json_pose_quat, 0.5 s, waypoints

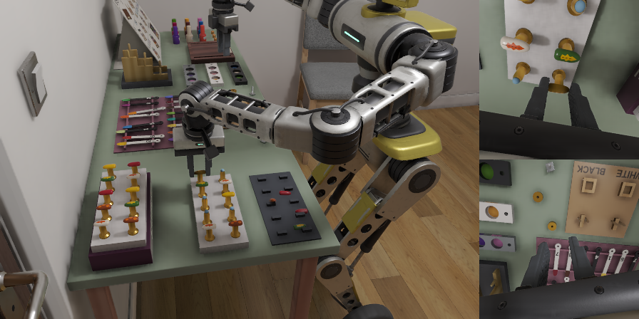R 360 -350 181, 0 0 -100, -26 97 0, 27. L 523 111 59, 0 -16 -99, 100 -8 1, 28. Base. Camera 627 886 636, -21 -79 -57, -97 25 1
{"right": {"position": [0.360, -0.350, 0.181], "rotation": [0.001, -0.130, 0.992, 0.000], "gripper": 0.027}, "left": {"position": [0.523, 0.111, 0.059], "rotation": [0.059, 0.734, 0.675, -0.055], "gripper": 0.028}, "base": [0.000, 0.000, 0.000]}

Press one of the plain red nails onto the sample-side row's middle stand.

{"right": {"position": [0.360, -0.350, 0.182]}, "left": {"position": [0.519, 0.112, 0.068], "rotation": [0.055, 0.734, 0.675, -0.054], "gripper": 0.040}}
